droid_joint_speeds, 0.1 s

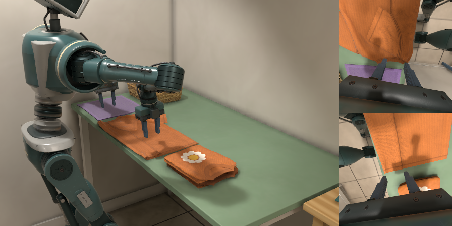R joints 91 57 -116 134 -112 71 -12, 317 -205 909, 7 0 -100, 100 6 7, 46. L joints 75 60 -100 137 64 -79 163, 305 202 909, 8 0 -100, -99 13 -8, 46. Torso joints 447. Base. Camera -414 -1523 1579, 49 79 -36, 85 -53 -1

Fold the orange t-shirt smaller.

[0.06, -0.16, 0.16, -0.39, 0.34, 0.01, -0.30, 0.58, 0.10, -0.27, 0.20, -0.51, 0.35, -0.06, -0.27, 0.58, -0.001, 0.000, 0.000, 0.00]
